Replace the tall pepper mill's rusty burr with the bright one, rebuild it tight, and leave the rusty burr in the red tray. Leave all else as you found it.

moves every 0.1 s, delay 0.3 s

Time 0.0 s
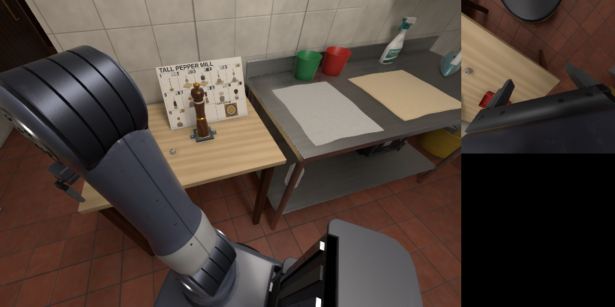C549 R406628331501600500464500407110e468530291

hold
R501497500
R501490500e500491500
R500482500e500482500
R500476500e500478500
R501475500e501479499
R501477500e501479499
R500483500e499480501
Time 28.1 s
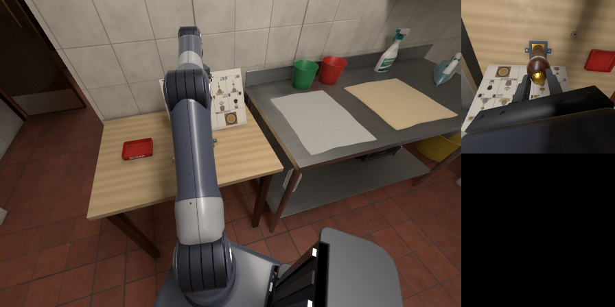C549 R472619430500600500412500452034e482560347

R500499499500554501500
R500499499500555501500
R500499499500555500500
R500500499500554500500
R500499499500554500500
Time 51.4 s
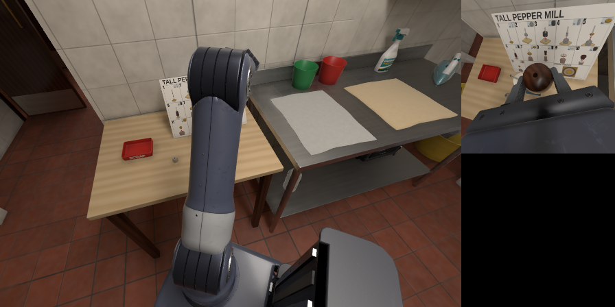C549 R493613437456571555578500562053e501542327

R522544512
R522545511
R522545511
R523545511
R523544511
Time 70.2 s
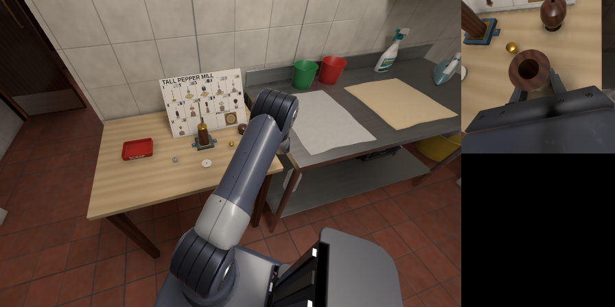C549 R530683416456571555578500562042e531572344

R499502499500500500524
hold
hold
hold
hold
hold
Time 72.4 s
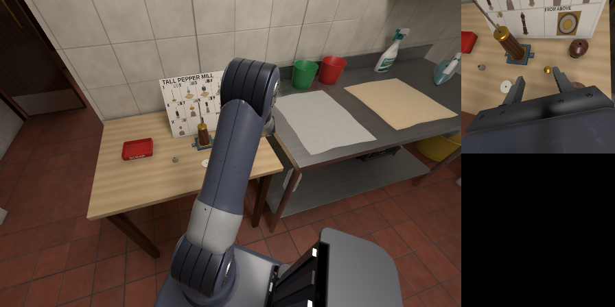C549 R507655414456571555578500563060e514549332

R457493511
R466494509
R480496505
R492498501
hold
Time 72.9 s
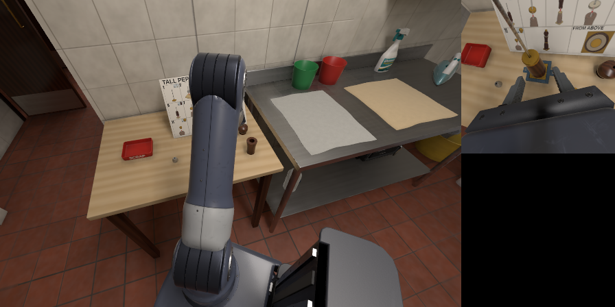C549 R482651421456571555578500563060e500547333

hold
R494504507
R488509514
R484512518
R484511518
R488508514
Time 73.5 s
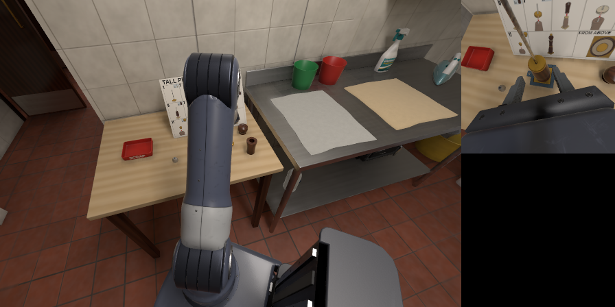C549 R477651423456571555578500563060e497547335

R493504507
R497501502
R500499500500501501500
hold
R500499499500500500460
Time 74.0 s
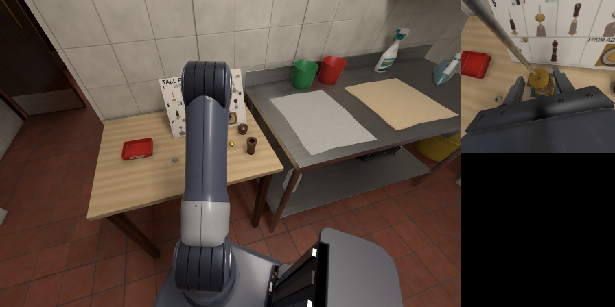C549 R471657431456571555578500563060e493554341

R500499499500500500460
R500499499501500500460
R500500499501500500460
R500500499500500500490
R500500499500500500490
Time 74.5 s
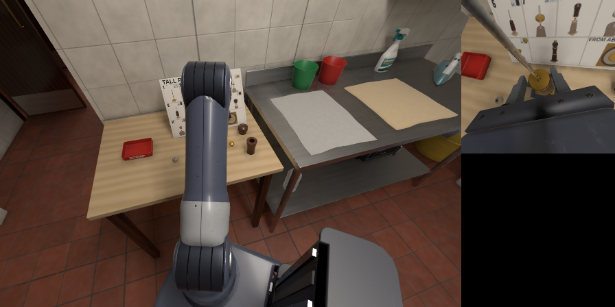C549 R471657432456571555578501562047e493554341

R500500500500500500490
hold
hold
hold
hold
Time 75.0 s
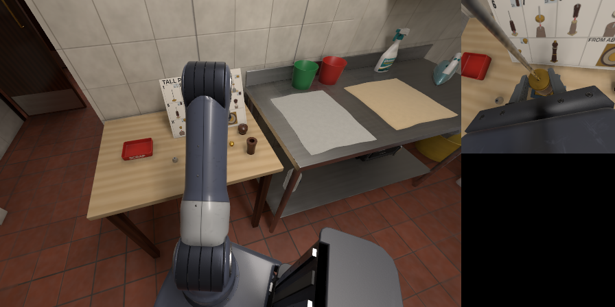C549 R471657432456571555578501562042e494554342

R500491499
R500481500
R499468500
R499460499
R500454499
R500454499
R500454499
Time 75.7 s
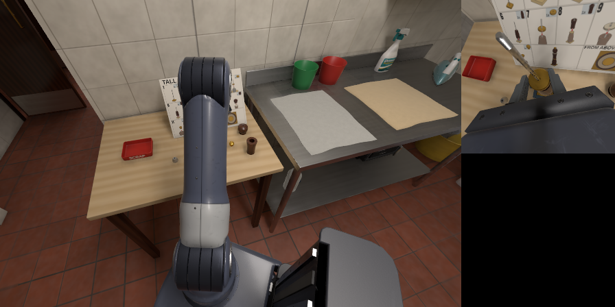C549 R471644432456571555578500562042e493548335

R500454500
R500459500
R500467499
R503478497
R508487494
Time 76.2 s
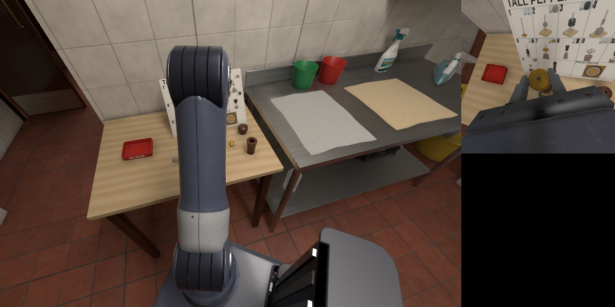C549 R471622432456571555578500562042e493541326

R516495487
R522498482
R522498484
R516499488
R508500493
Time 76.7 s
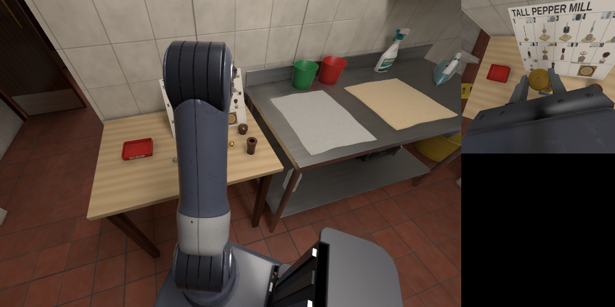C549 R476614428456571555578500562042e494537320

hold
hold
hold
R503510497
R506524494
R510537492
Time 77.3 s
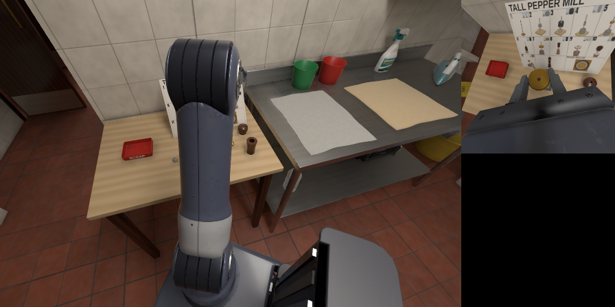C549 R482614424456571555578500562042e496536316

R513547490500500499500
R514552488
R514552488
R514552489
R514552489
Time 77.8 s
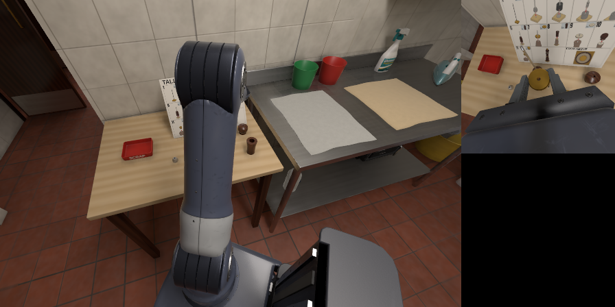C549 R486629420456571555578500562042e499538321

R514552488
R514551488
R512549490
R509544492
R506538495
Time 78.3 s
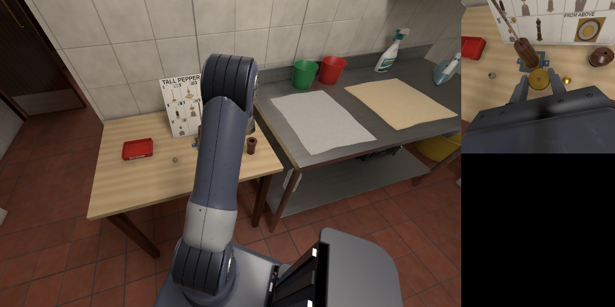C549 R493658414456571555578500562042e506549334

R503531497
R500520498
R499511499
R499504499
R500501499
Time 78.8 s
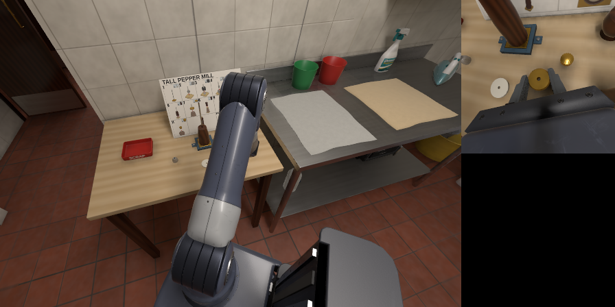C549 R498682411456571555578500562042e513563346

hold
hold
R500501499500500499518
hold
hold
hold
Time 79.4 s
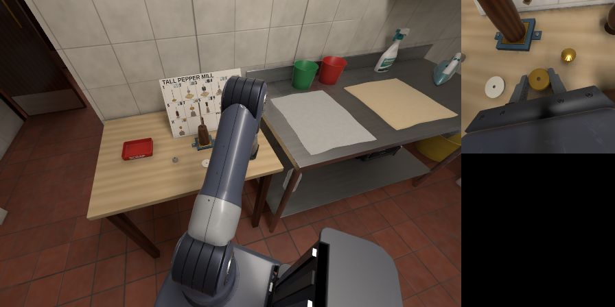C549 R498684411456570555578500562042e513565348

hold
hold
R500494498
R503485495
R504478494
R502474494
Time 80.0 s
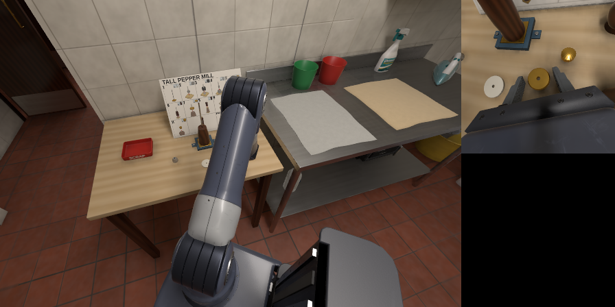C549 R498685411456571555578500562060e513565348

R493477500500499500514
R481482510
R470487518
R462489523
R464490521
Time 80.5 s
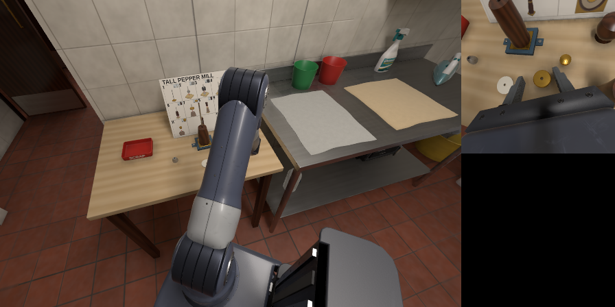C549 R498674409456571555578499563060e511557341

R472492516
R483494510
R493498504
hold
R500499499
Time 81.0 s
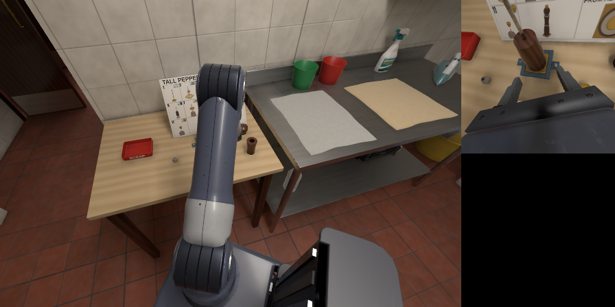C549 R481668420456571555578499563074e500556343

hold
hold
R495504504500501501500
R491509510
R487512514
R486513516
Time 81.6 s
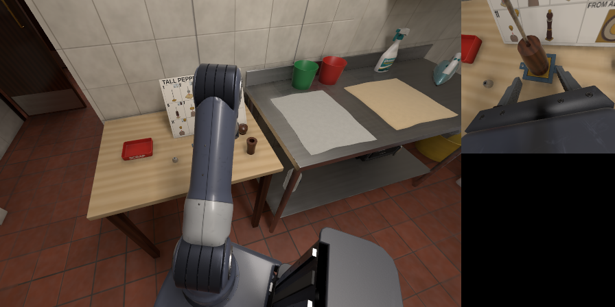C549 R479668421456571555578500563074e499556343

R486513516
R488511514
R492507509
R496504504
R499501502
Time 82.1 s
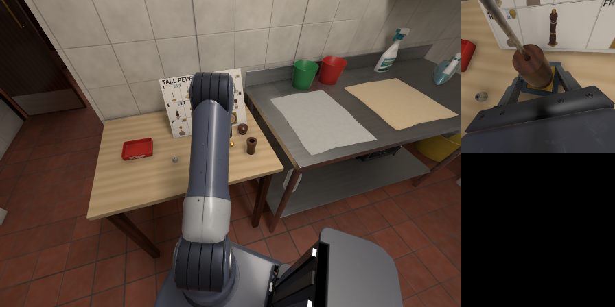C549 R472675430456571555578500562074e495563349

hold
R500499499
R500499499500500500460
R500499499500500500460
R500499499500500500460
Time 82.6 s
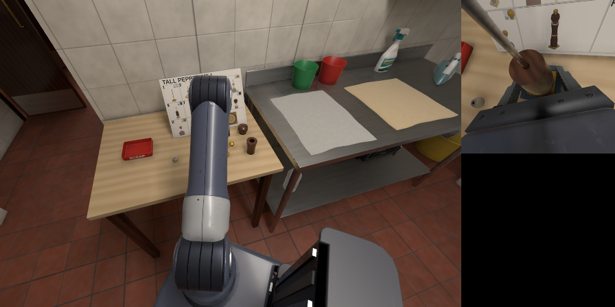C549 R470677432456571555578500562074e494566352

R500499499500500500460
R500499499500500500490
R500499499500500500490
R500499499500500500490
hold
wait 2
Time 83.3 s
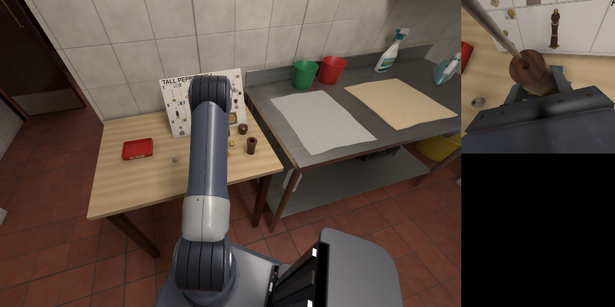C549 R470677432456571555578500562056e494566351

hold
R500490499
R500479499
R500466499
R500456500
R499451499
R499451499
R500450500
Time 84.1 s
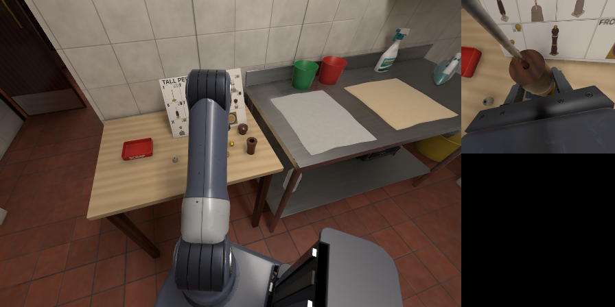C549 R470666432456571555578500562056e494561347

R500450500
R500450499
R500450499
R500451500
R500452499
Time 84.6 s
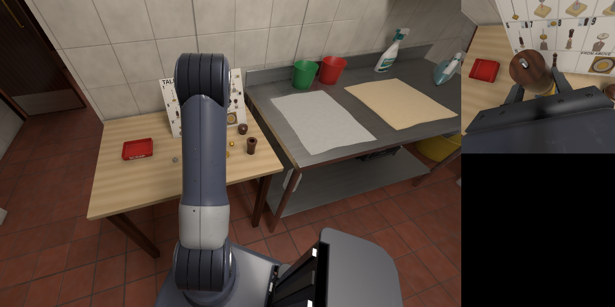C549 R470639432456571555578500562056e493547334

R499457499
R500465500
R503477501
R507487502
R510494504
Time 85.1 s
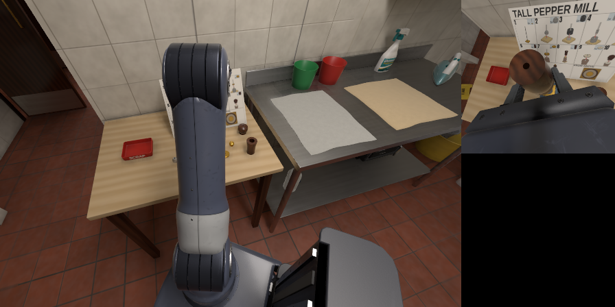C549 R470614432456571555578500562056e492539323

R511497505
R507499502
hold
R500500499
hold
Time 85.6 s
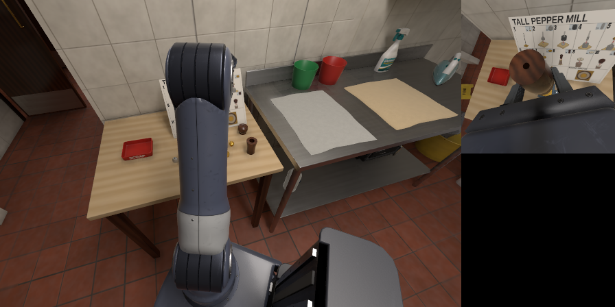C549 R475609434456571555578500562056e494539322

R501501500
R507505502
R514512505
R521524508
R525535510501500500500
R522542509
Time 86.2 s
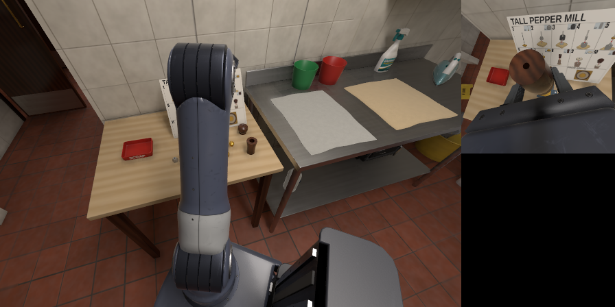C549 R476610434456571555578500562056e495539323

R517546506
R513547504
R511548503
R510548503
R509548503
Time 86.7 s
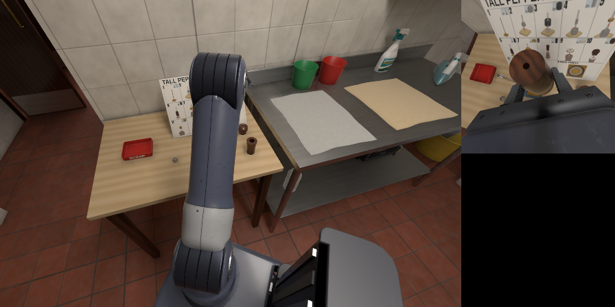C549 R487630439455570555578500563056e500548334

R509548503
R509547503
R508543502
R505537501
R503531500
